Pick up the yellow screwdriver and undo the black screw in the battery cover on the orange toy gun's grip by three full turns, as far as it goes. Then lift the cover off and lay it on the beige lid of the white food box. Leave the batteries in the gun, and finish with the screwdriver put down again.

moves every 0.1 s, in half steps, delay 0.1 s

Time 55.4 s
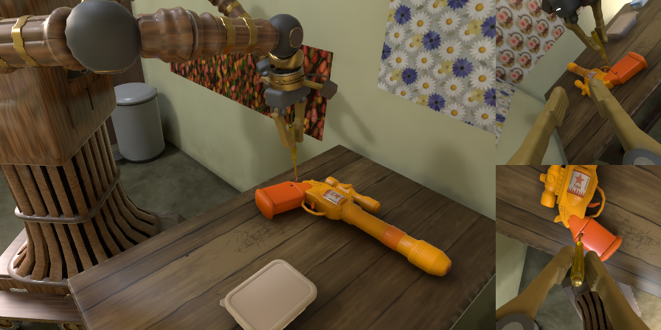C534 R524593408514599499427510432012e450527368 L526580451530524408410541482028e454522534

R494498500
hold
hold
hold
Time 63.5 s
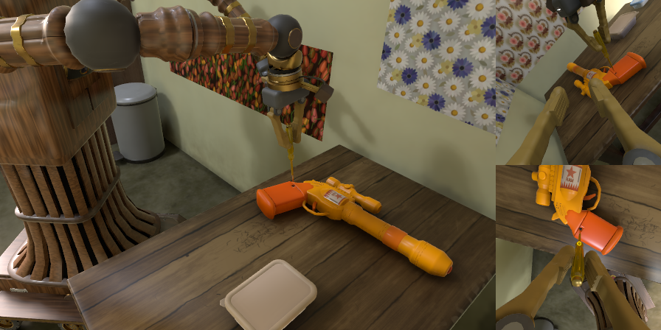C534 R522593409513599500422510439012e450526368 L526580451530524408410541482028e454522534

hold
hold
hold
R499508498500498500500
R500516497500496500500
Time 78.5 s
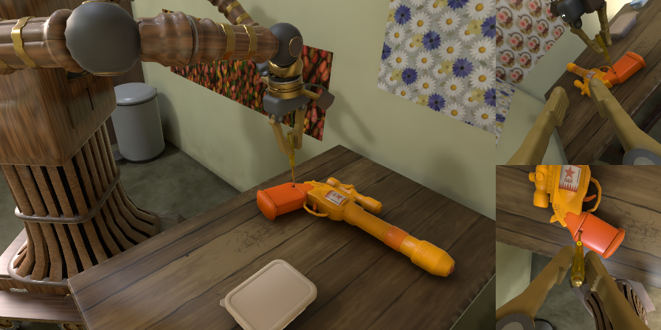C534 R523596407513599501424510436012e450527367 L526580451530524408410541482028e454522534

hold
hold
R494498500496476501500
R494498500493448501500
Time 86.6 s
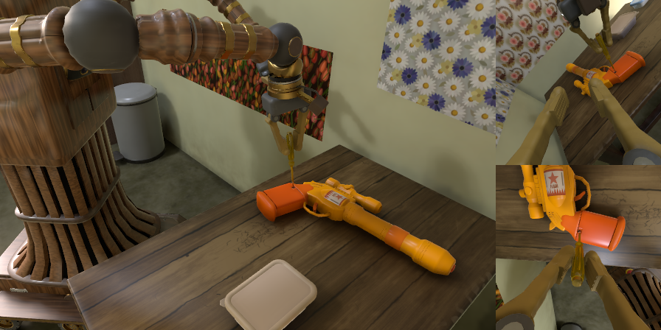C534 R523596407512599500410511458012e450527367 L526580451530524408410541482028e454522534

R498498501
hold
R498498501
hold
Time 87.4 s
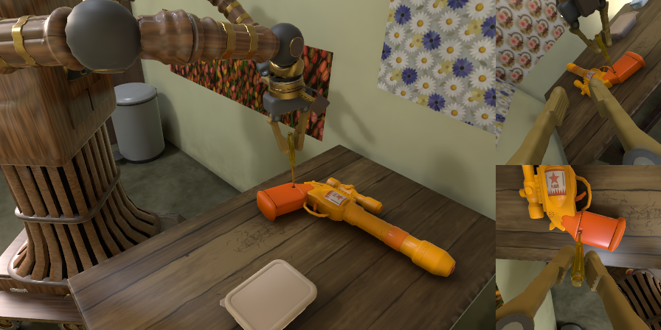C534 R523596407512599500410511458012e450527368 L526580451530524408410541482028e454522534

R493498498494454500500
R492500499489418499500
R490500498484390500500
R490500498483372501500
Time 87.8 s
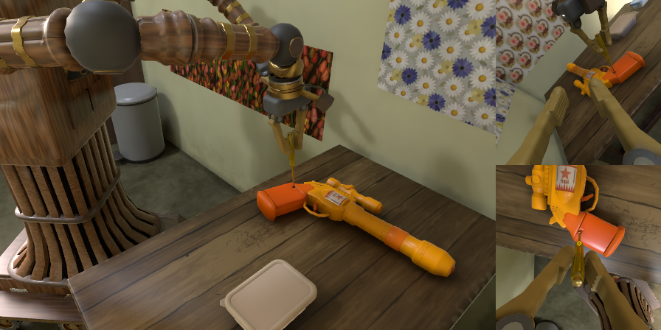C534 R523596407513599500431509429012e450527367 L526580451530524408410541482028e454522534

R492500496481362503500
R492498496481360503500
R493498495481358503500
R493498495481358503500
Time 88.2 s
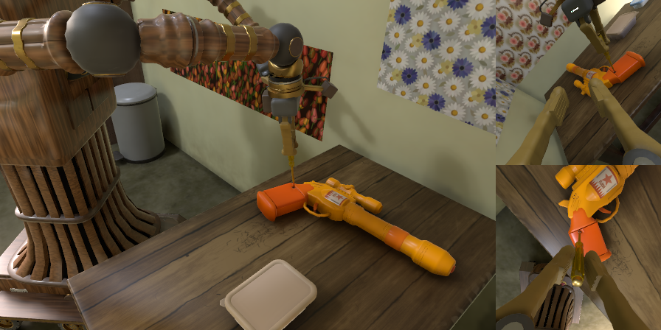C534 R523596407512599500489501401012e450528367 L526580451530524408410541482028e454522534

R493498495483358501500
R496498495482358500500
R496498495482358500500
R496498495480358501500
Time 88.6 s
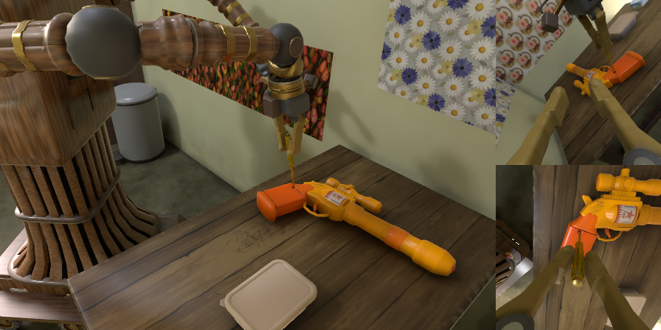C534 R522596406511599499562492422012e450529367 L526580451530524408410541482028e454522534

R497498497480358501500
R497498497480356501500
R499498496482356500500
R499498498482358500500
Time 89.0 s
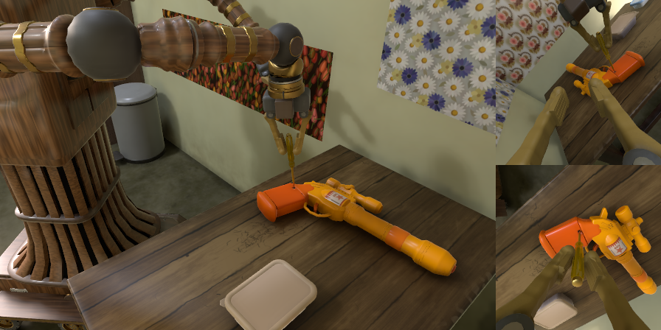C534 R523596406512599497599488499012e450529367 L526580451530524408410541482028e454522534

R499498498483362501500
R499498498483380501500
R497496500487404500500
R497488500
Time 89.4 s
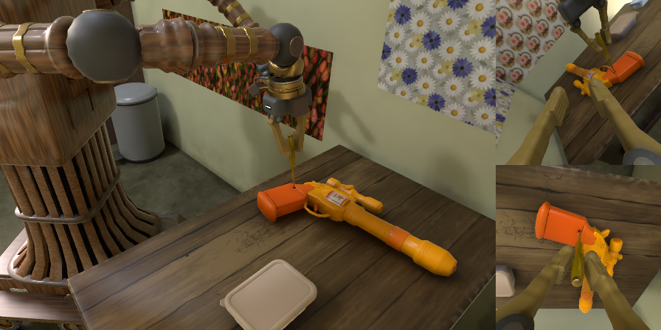C534 R523596405513599497577492563012e450530367 L526580451530524408410541482028e454522534

R494480500497480500500
R493478501502514499500
R492482499504540499500
R492488499510576499500
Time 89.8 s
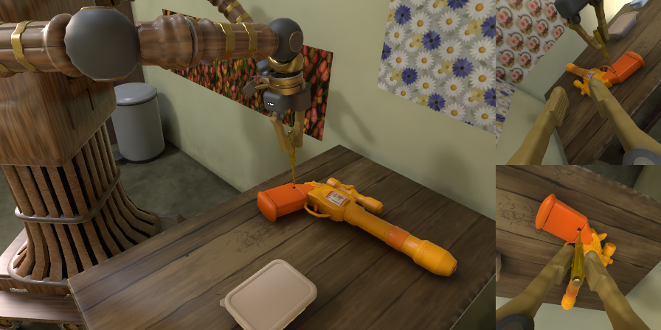C534 R523594405513599497574492567012e450529366 L526580451530524408410541482028e454522534

R492492499514608498500
R490496501517630499500
R491496502519642497500
R491498502520646499500
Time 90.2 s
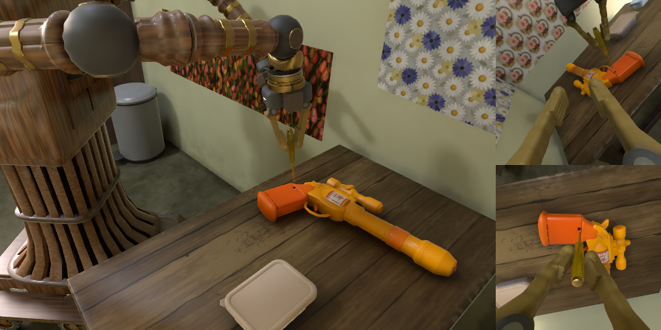C534 R522593405512599498599488506012e450527366 L526580451530524408410541482028e454522534

R491498502520648499500e511520525
R491498502520648499500e508520522
R493498504520648499500e509520524
R494498502519648497500
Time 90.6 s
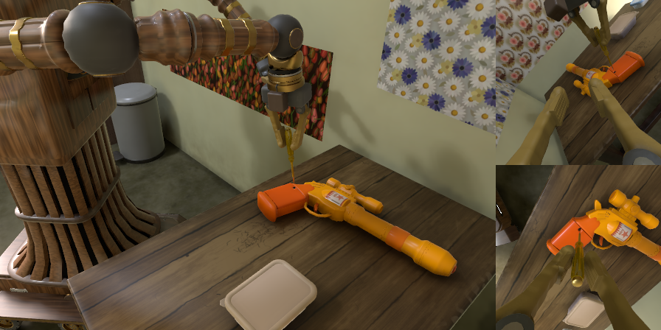C534 R522593406511599498579490439012e450527366 L526580451530524408410541482028e454522534

R495496504519648497500
R495496504517648499500
R495496504520648499500
R497498503520648499500
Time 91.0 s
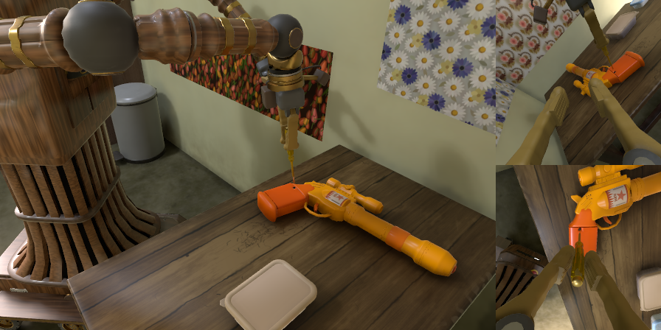C534 R522593407511599499500499400012e450527367 L526580451530524408410541482028e454522534

R498498501519644497500
R498496501516624497500
R497496503513600500500
R496496501507564499500
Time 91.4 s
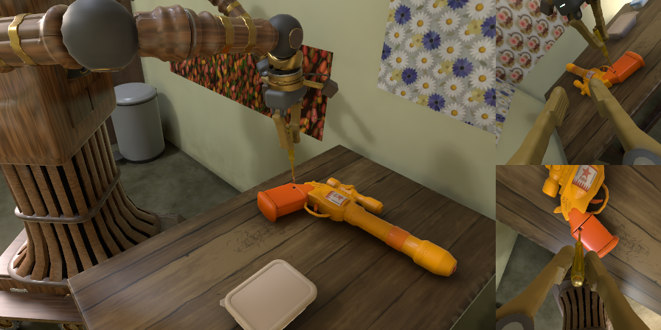C534 R523593407512599500440508421012e450526367 L526580451530524408410541482028e454522534

R497498500504534499500
hold
R494498500
R494498500
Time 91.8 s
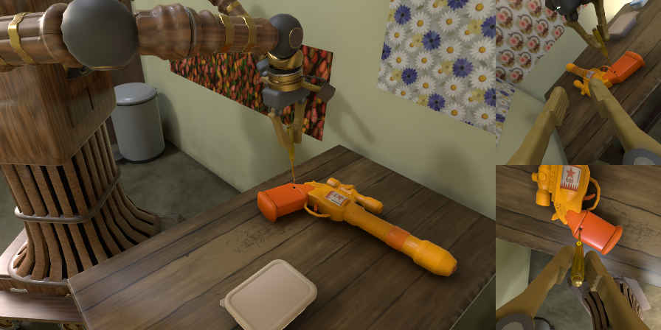C534 R523593407513599500425510435012e450525367 L526580451530524408410541482028e454522534

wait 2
R496508498
R496516495
R496520495
R497516497
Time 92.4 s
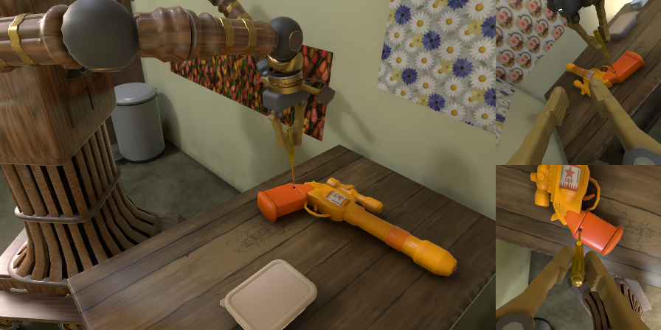C534 R523594407513599500425510435012e450526367 L526580451530524408410541482028e454522534

hold
hold
hold
R496500501
hold
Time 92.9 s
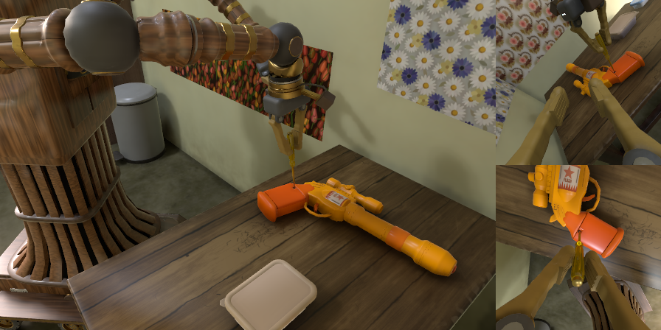C534 R523596406513599500425510435012e450527367 L526580451530524408410541482028e454522534

hold
R496498501
hold
R496498501
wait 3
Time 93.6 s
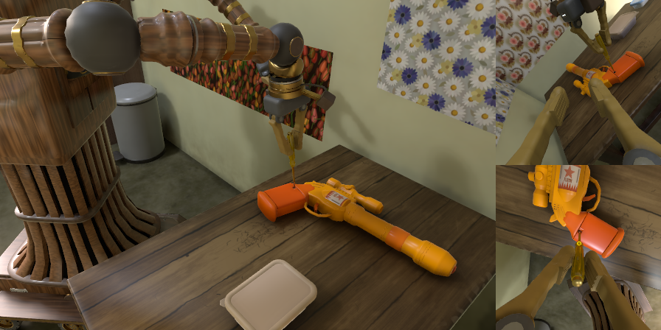C534 R523596407513599500425510435012e450527367 L526580451530524408410541482028e454522534

R494498500497476500500
R493498498493450501500
R493498498488414502500
R492498496486386502500
R492498496483366501500
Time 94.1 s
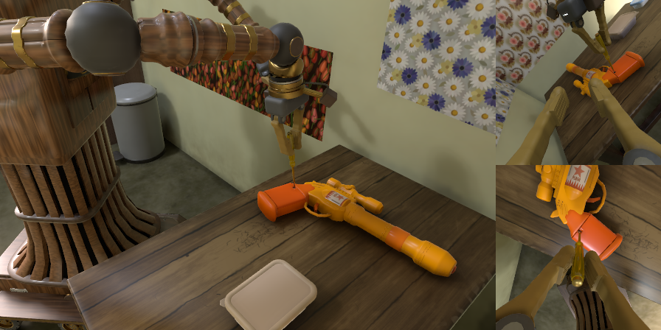C534 R523596407512599500440507420012e450528367 L526580451530524408410541482028e454522534

R492498496480358501500
R493498495480354501500
R493498495480352501500
R496498495481352503500
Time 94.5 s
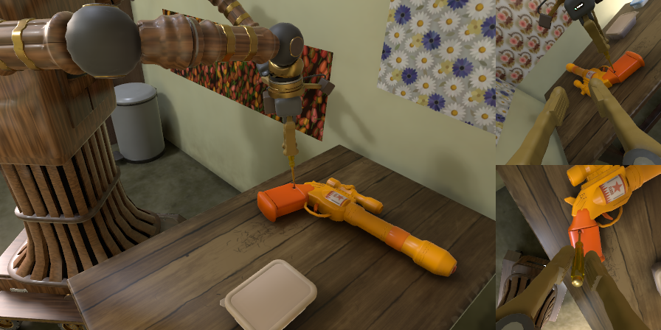C534 R523596406512599499511498401012e450528367 L526580451530524408410541482028e454522534

R496498495480352501500
R496498495480352501500
R496498495480352501500
R497498497480352501500
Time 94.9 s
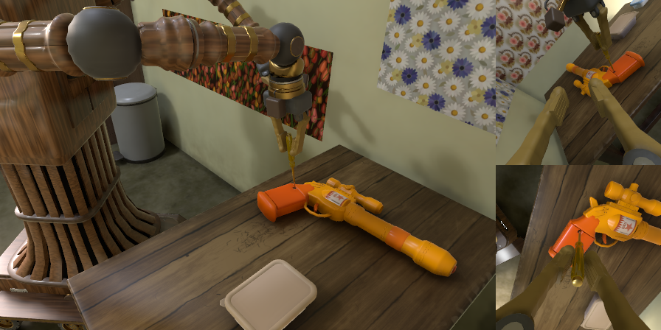C534 R523596406512599498579490440012e450529367 L526580451530524408410541482028e454522534

R497498497481356503500
R497498497483368501500
R499498498486388502500
R497498500489412499500
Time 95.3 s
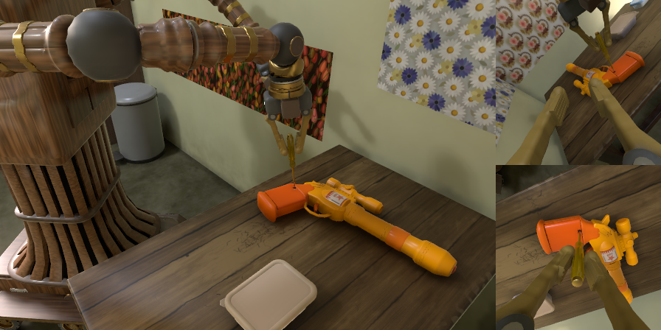C534 R523596405512599498598488515012e450529367 L526580451530524408410541482028e454522534

R497498500492434499500
R497498500494452500500
R497498500496466501500
R497498500497478500500
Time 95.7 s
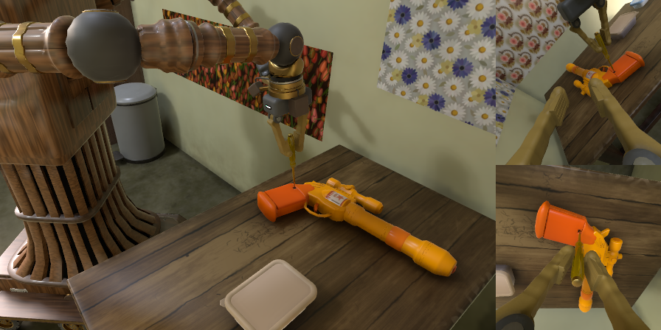C534 R523596405513599498583491555012e450530367 L526580451530524408410541482028e454522534

R494498500497490500500
R494498500502506499500
R494498500502520499500
R494498500502520499500
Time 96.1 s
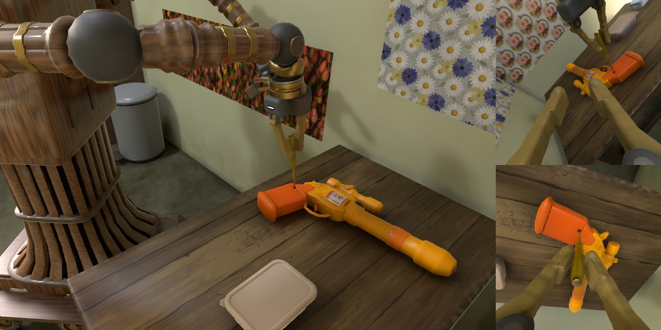C534 R524596405513599497579491561012e450530367 L526580451530524408410541482028e454522534

R494496500
R494494500
R494490500
R494480500
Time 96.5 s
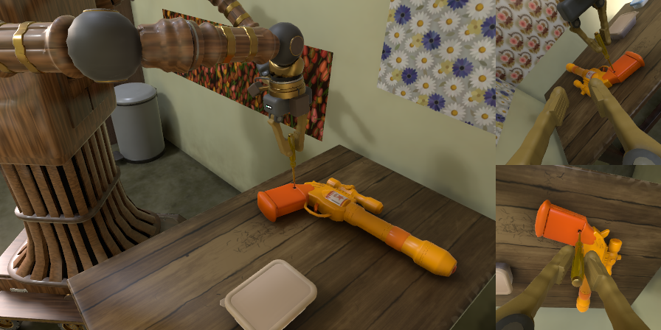C534 R523596405513599497583491554012e450530367 L526580451530524408410541482028e454522534

R492474499
R492476499
hold
R494492500
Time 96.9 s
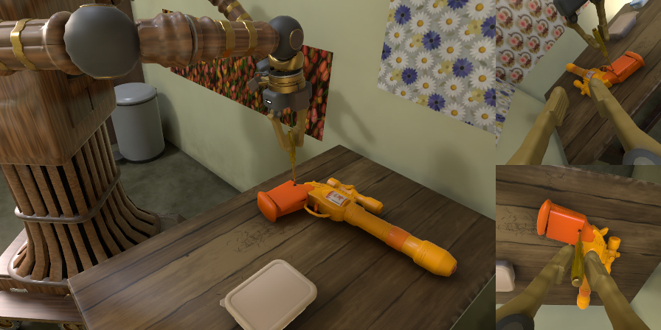C534 R523593405513599497584491554012e450528366 L526580451530524408410541482028e454522534

hold
hold
hold
R493490498501502502500
R491482495504506502500
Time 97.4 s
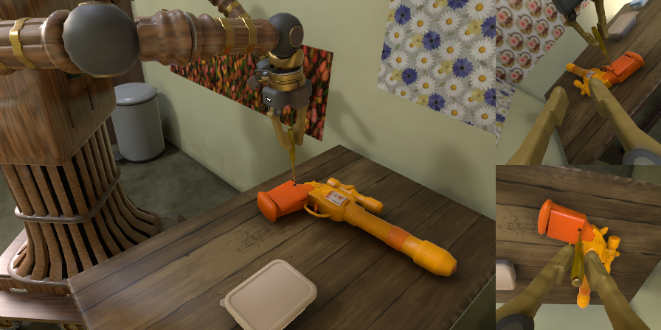C534 R523592405513599497584491554012e450528366 L526580451530524408410541482028e454522534

R480476485509518508500
R468476475516530513500
R451484460527548519500
R441492448535562523500
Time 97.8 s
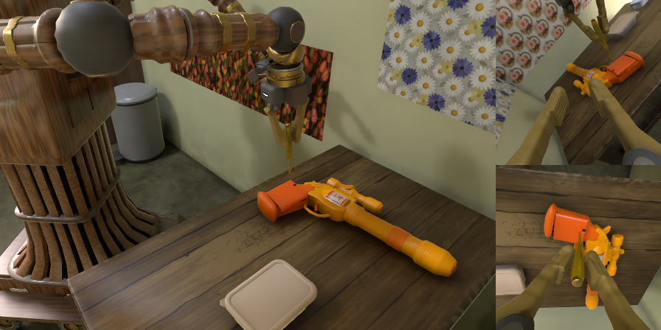C534 R520589403509600501589492544012e449526364 L526580451530524408410541482028e454522534

R432504437542572522500
R428512433547578518500
R426518431550582510500
R426522431554584502500
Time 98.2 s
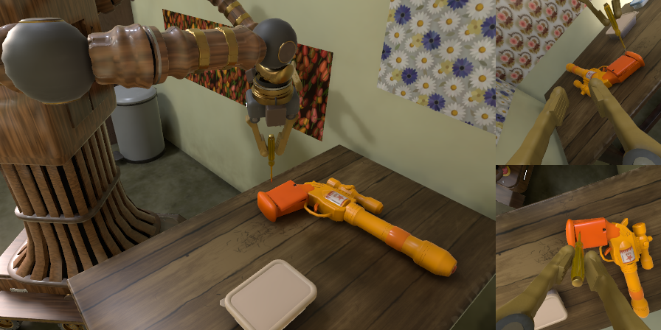C534 R510590393503597522600496505012e442529347 L526580451530524408410540482028e454522534

R428528430555584493500e382556369
R430532429554582486500e367558379 Le510520481
R428538427556576479500
R428542427556568474500
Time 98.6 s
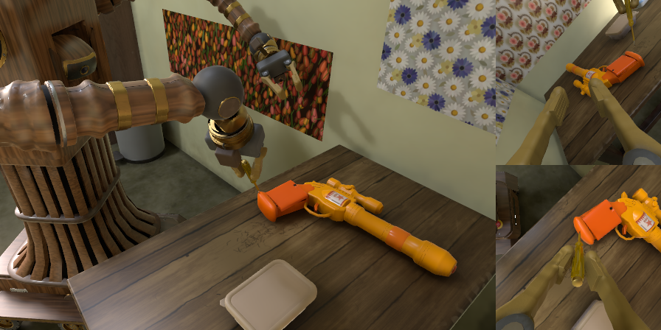C534 R498596381526585546589497455012e416538319 L526580451530524408410540482028e454522534

R431552430552558469500
R437560435547548469500
R448566447536536472500
R460570458526526478500
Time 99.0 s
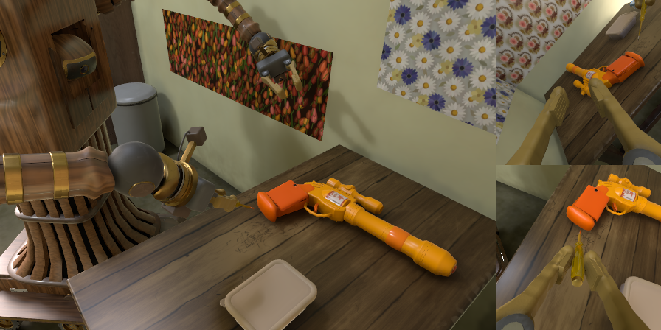C534 R489604372550567555574500433012e396543311 L526580451530524408410541482028e454522534

R473572471516516484500
R483568480506510492500
R488560486
R489550491
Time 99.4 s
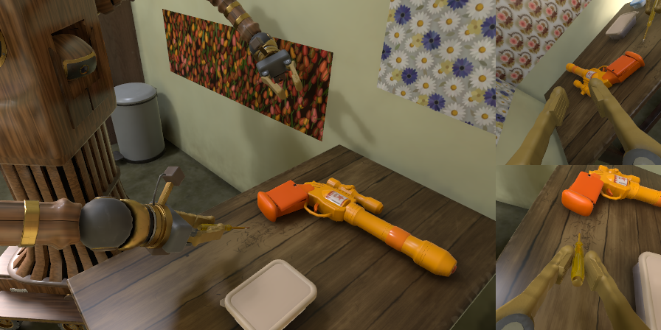C534 R485615367561557555567500426012e388547309 L526580451530524408410541482028e454522534

R488544492
R487540490500500500500
R488536492
R489534493
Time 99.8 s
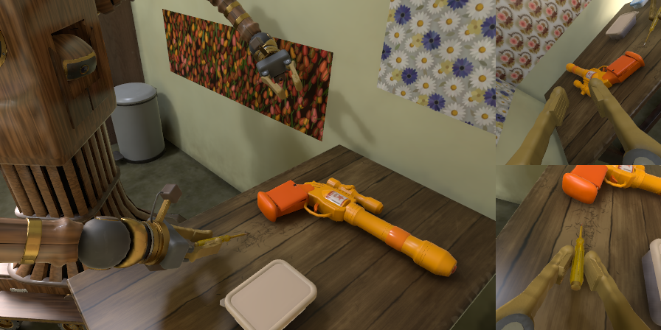C534 R484623365561557555567500426012e388552310 L526580451530524408410541482028e454522534

R491530495
R493526495
R493520495
R495514497500500500526
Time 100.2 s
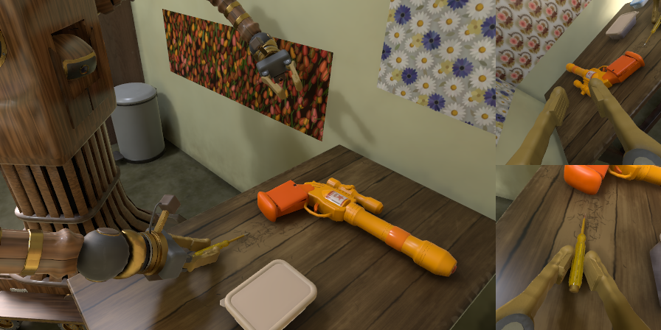C534 R483627365561557555567500426012e388554310 L526580451530524408410541482028e454522534

R495510497
hold
hold
hold
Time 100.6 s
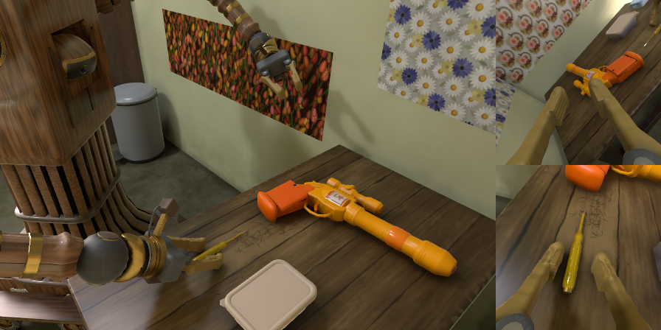C534 R482628365561556555567500426038e387555310 L526580451530524408410541482028e454522534

hold
R499490496
R502476496500500500540
R508456504500502500540
R519440516500504497540
